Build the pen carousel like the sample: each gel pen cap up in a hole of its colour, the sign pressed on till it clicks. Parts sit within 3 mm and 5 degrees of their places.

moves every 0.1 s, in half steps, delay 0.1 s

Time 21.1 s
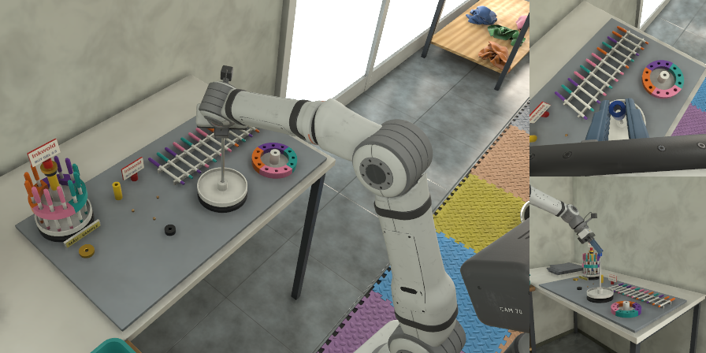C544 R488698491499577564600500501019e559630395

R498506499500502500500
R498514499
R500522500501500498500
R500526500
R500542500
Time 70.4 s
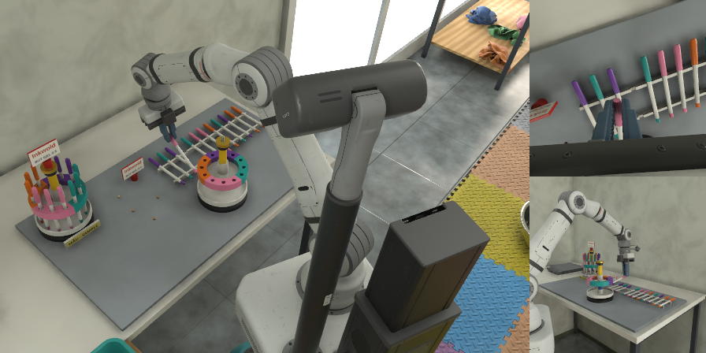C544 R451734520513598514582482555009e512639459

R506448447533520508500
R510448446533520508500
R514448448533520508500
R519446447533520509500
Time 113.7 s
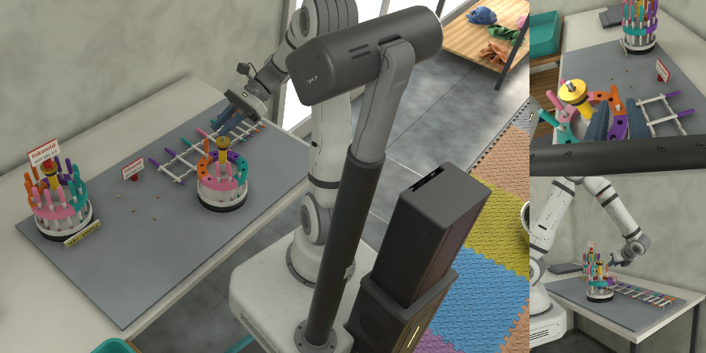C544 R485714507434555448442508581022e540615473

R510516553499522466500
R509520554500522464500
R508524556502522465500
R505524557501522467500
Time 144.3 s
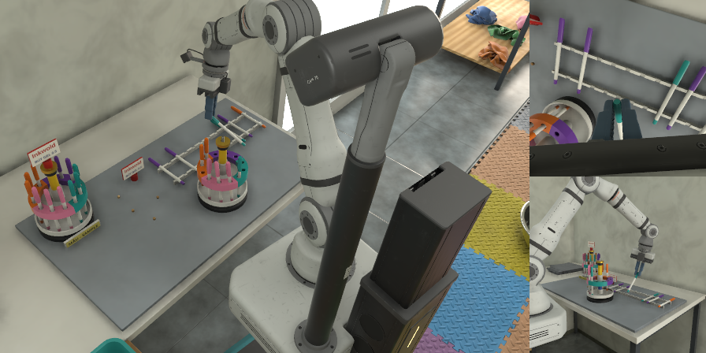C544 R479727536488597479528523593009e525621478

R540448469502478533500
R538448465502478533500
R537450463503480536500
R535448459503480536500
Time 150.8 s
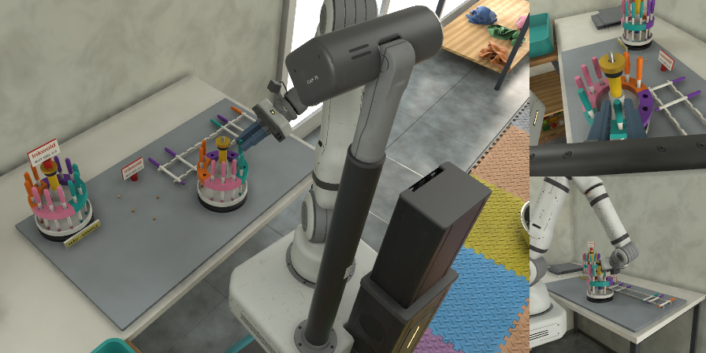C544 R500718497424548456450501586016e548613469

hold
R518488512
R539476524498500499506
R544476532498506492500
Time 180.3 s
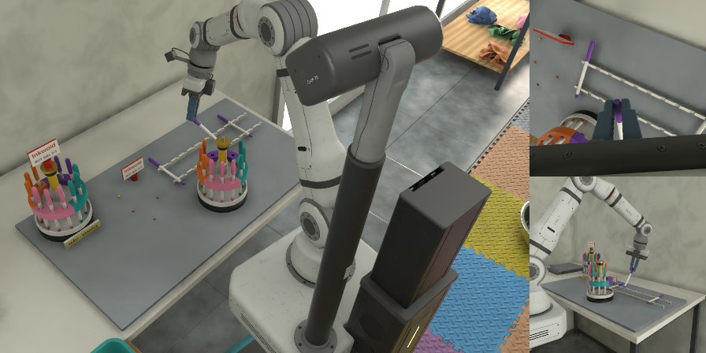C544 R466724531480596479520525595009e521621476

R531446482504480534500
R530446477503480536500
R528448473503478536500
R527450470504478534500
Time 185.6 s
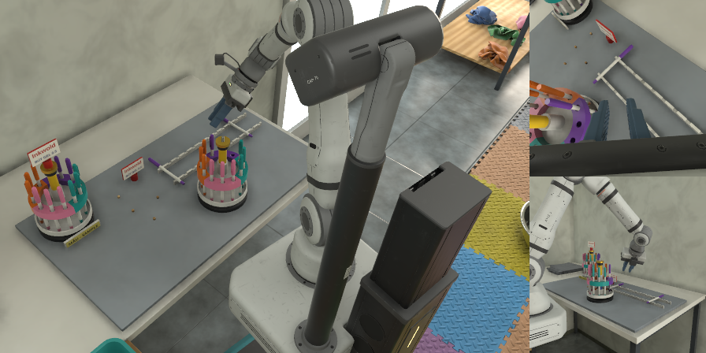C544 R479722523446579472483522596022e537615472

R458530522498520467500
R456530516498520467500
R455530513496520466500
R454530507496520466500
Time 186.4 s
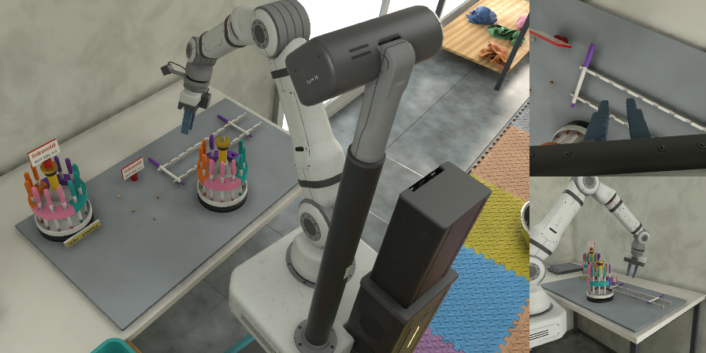C544 R459736528486597480525523594022e514625479

R454526486495520468500
R456526482496520466500
R457524481496520466500
R458522476496520466500
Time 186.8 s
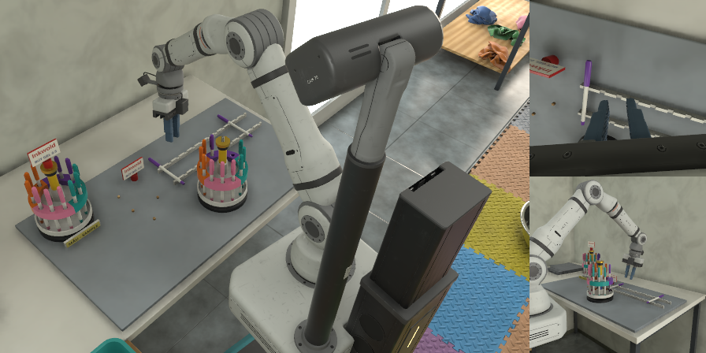C544 R451740525504597478542518589022e505631480

R459522475498520467500
R461520471498520467500
R464518471495520468500
R470514473496518471500
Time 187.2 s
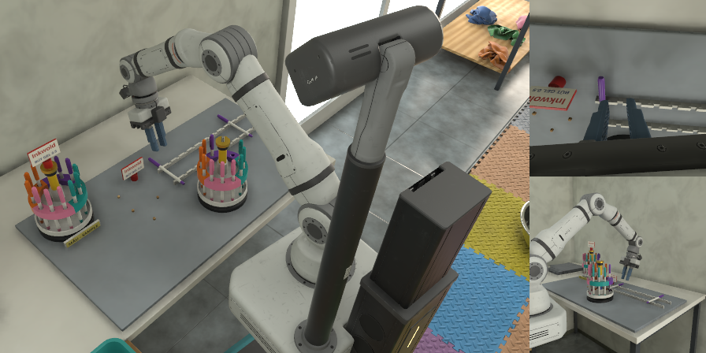C544 R443745519524594474557508582022e492642482

R479510478498514474500
R488504485498510484500
R494502494498506492500
hold
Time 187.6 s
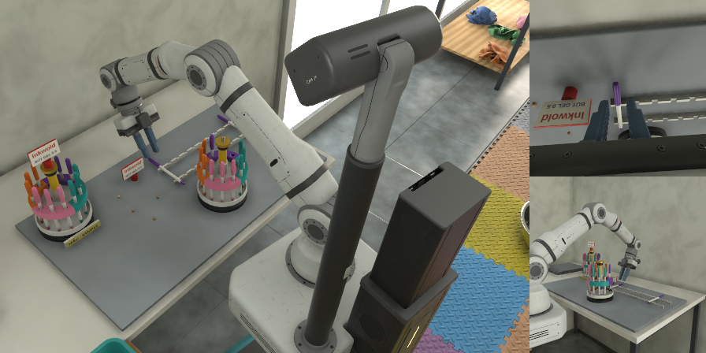C544 R439747515535588470566500576022e484651483

hold
hold
hold
R500516500
R501532498
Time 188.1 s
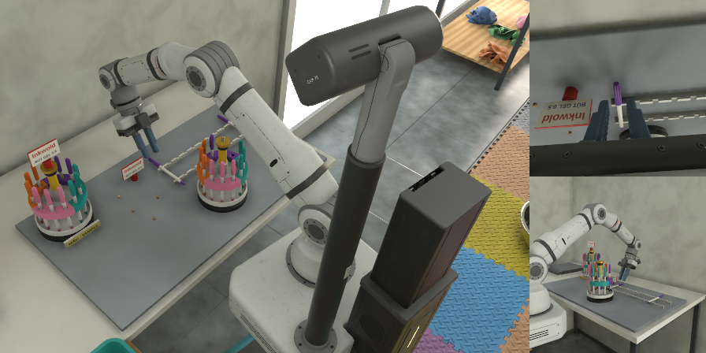C544 R439747515536588470566499575022e484652483

R503538499
R501532498
R500518500
hold
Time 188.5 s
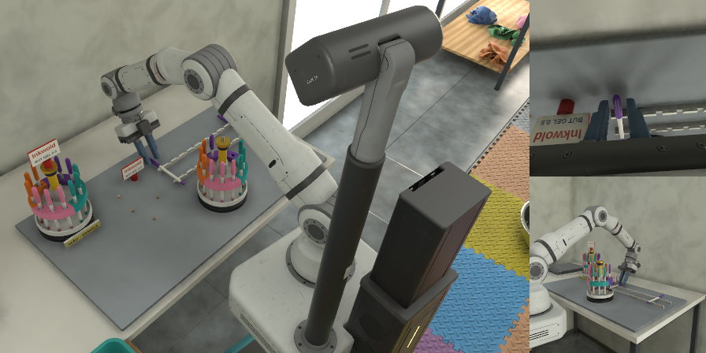C544 R439754515536588470566500575022e482655484

hold
R500498500500498500485
hold
R500500500
hold
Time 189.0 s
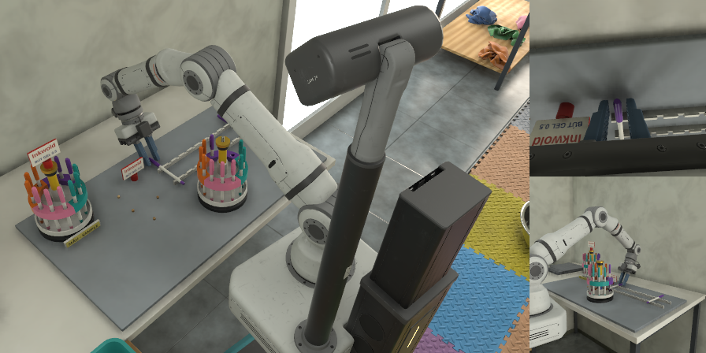C544 R439754515536588470565499576013e482655484

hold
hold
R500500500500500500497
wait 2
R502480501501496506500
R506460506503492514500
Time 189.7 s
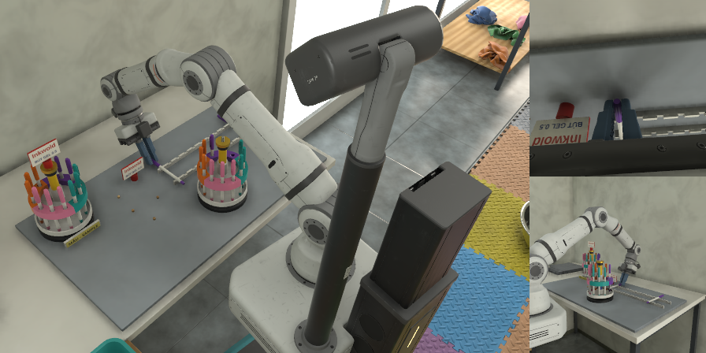C544 R439754515536588470565500576009e483654484

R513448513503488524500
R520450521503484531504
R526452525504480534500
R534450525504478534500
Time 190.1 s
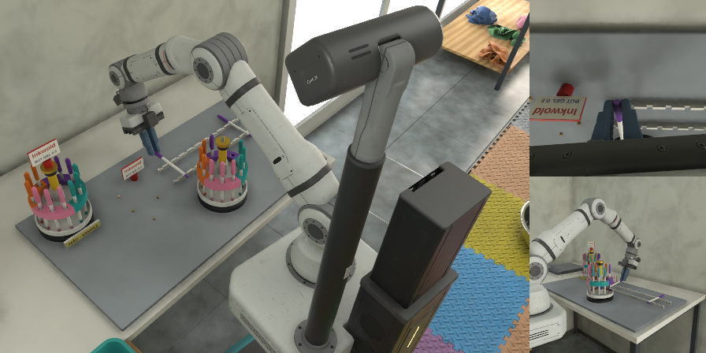C544 R441744519522594474556509582010e493641481

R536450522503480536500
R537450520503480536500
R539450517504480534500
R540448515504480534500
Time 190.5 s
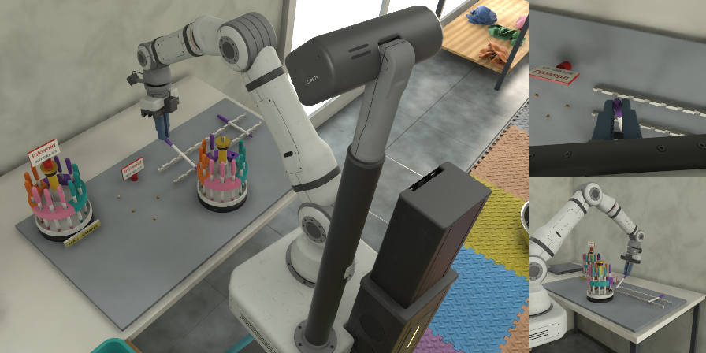C544 R449734523501598478539520590009e507628477

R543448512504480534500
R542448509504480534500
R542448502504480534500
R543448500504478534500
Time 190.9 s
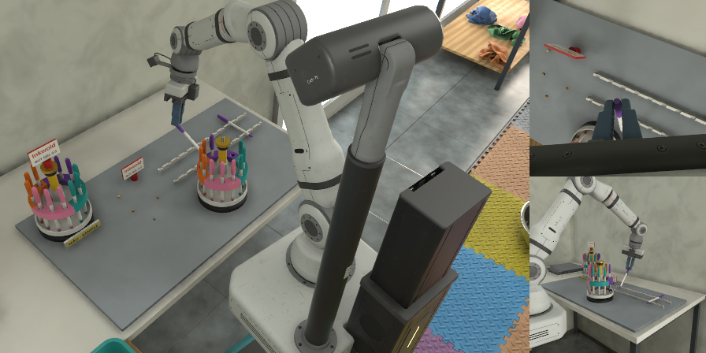C544 R456724526483596480523524594009e517621474

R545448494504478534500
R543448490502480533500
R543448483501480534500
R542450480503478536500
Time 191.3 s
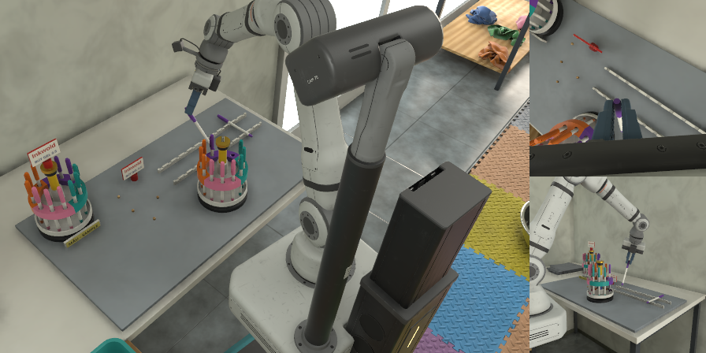C544 R466714525463590478503525597009e529615467

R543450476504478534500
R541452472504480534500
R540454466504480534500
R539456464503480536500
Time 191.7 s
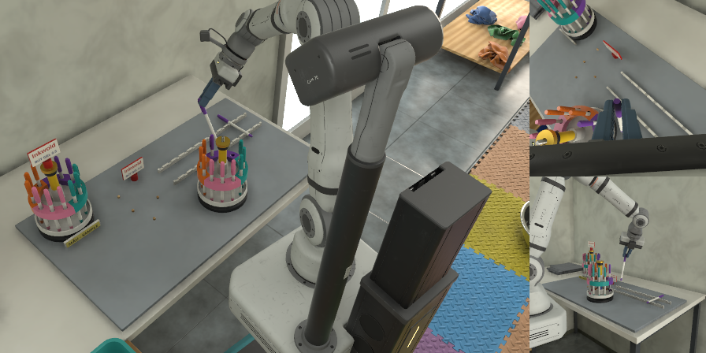C544 R474703520445579473483521596009e538611461

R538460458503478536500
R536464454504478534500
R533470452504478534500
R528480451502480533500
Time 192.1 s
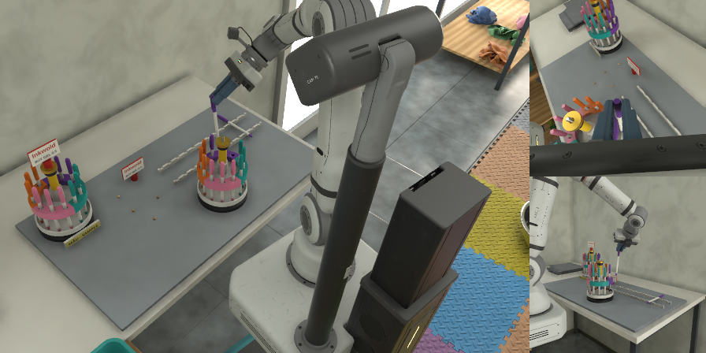C544 R483694510431562464462511592009e545608454

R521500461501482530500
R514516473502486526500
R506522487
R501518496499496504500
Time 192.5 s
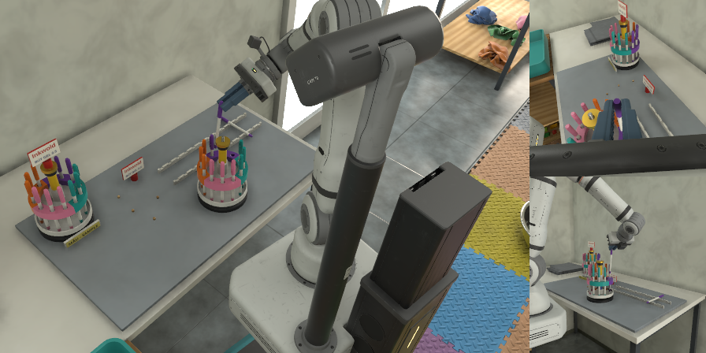C544 R487694503424548456451501587009e546609456

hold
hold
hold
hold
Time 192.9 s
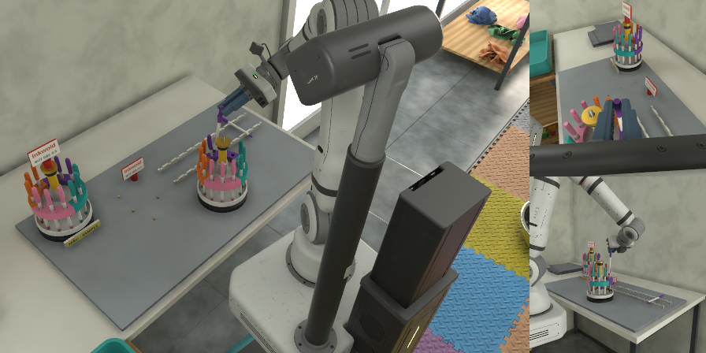C544 R487696503424547455450501586009e546609458

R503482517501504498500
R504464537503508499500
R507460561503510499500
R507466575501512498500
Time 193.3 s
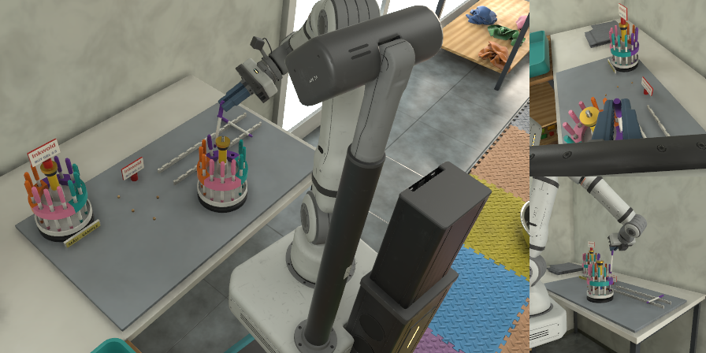C544 R488693506423548458452500588009e546609457

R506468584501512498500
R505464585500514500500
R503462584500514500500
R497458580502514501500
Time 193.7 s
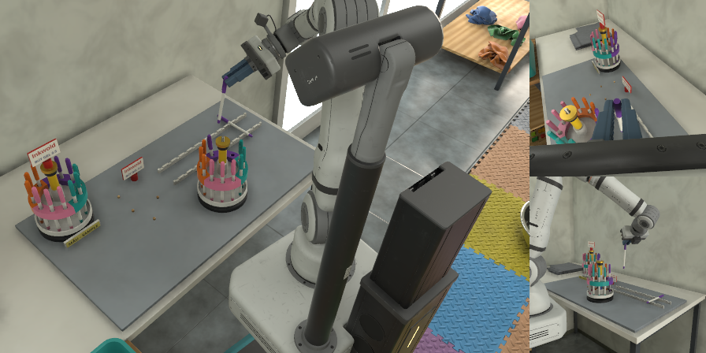C544 R489685523420549465460500591009e547610462

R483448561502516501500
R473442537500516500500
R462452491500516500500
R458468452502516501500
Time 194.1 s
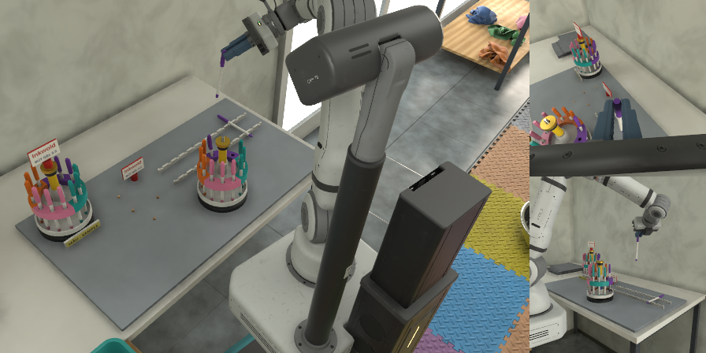C544 R485674536417550475471500596009e546610462

R458486426502516501500
R462500421499514502500
R465514423497512501500
R470524427499512502500
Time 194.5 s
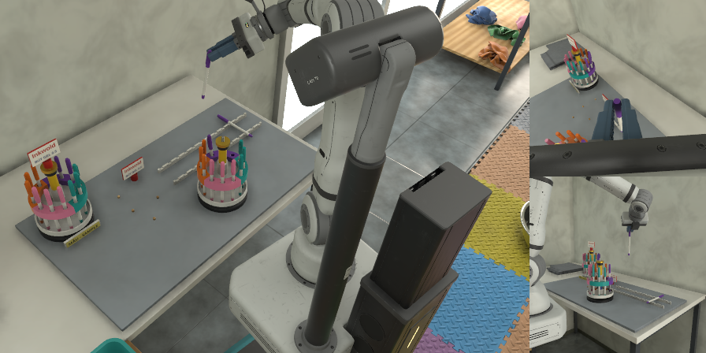C544 R477672522414549484482499598009e547606445

R478536437499512502500
R484544453499512502500
R491536474499508502500
R497522491
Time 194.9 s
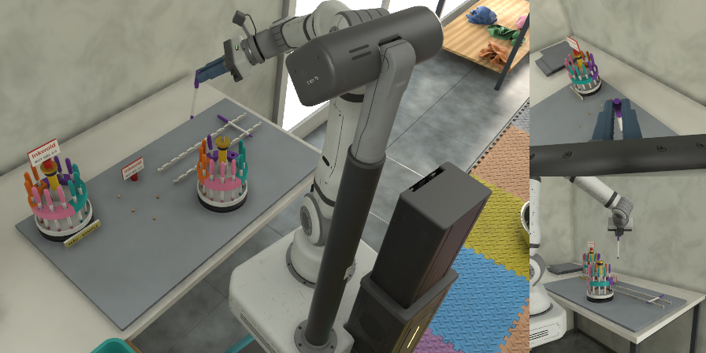C544 R472679510413548491490500600009e548605437

hold
hold
hold
R514504522501492496500
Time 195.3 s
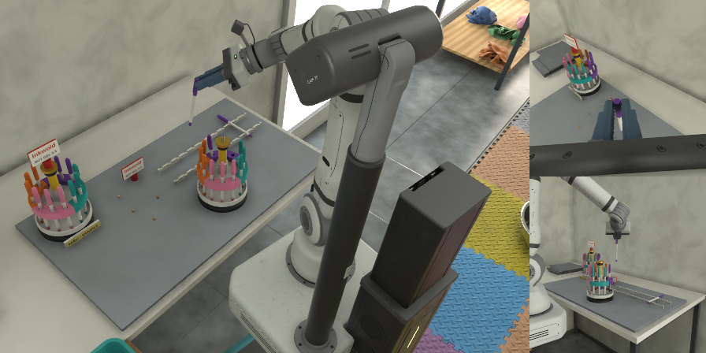C544 R472681509412548492491500600009e548605437

R532510546503480492500
R554520559502470489500
R567530543503466488500
R559536487505466486500
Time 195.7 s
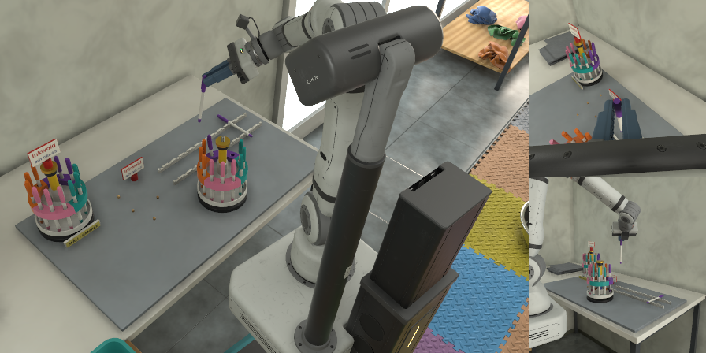C544 R478683517416552482478499598009e546607448

R542540434505466486500
R522540414503468488500
R509540429504474491500
R503532461502484494500
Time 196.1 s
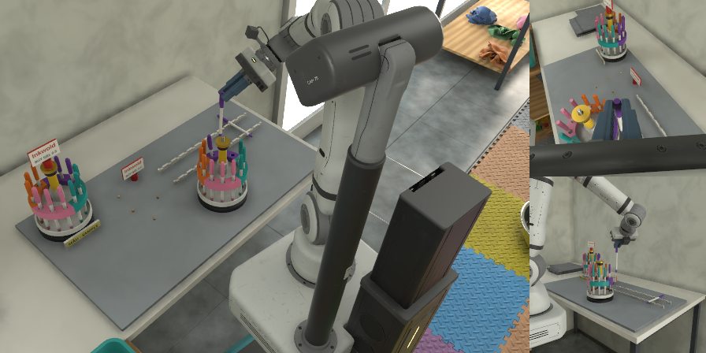C544 R488691508428559465456499590009e546607451

R500520486
hold
hold
hold
